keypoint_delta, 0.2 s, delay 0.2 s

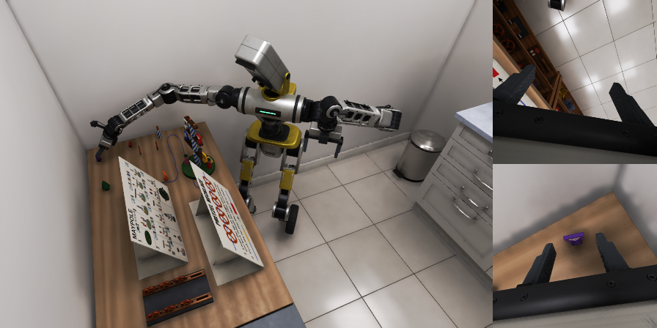R -754 1075 1150, -63 78 -6, -9 0 100, 60. L 286 833 879, 0 100 0, 96 0 -29, 110. Base. Camera 1147, 0 72 70, 100 1 0

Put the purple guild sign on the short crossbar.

R477530497501500498500500498 L500500500 B500500500
